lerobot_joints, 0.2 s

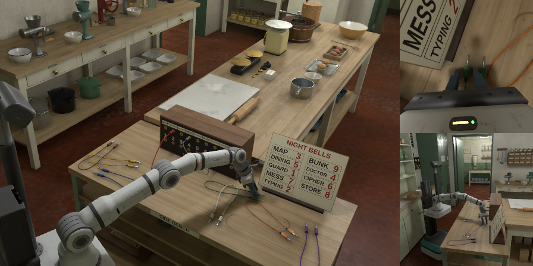R joints 3 68 34 -23 57 50, 894 -109 20, 36 -34 -87, -69 -72 0, 32. Torso joints 390. Base. Camera -282 -1109 1297, 53 65 -54, 80 -60 6
{"j1.pos": 2.5, "j2.pos": 68.0, "j3.pos": 34.0, "j4.pos": -22.8, "j5.pos": 57.0, "j6.pos": 50.2, "grip.pos": 29, "t1.pos": 390.0, "forward.pos": 0.0, "left.pos": 0.0, "turn_left.pos": 0.0}

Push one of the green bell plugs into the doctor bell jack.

{"j1.pos": 2.6, "j2.pos": 68.7, "j3.pos": 34.1, "j4.pos": -23.0, "j5.pos": 56.3, "j6.pos": 50.6, "grip.pos": 29, "t1.pos": 390.0, "forward.pos": 0.0, "left.pos": 0.0, "turn_left.pos": 0.0}
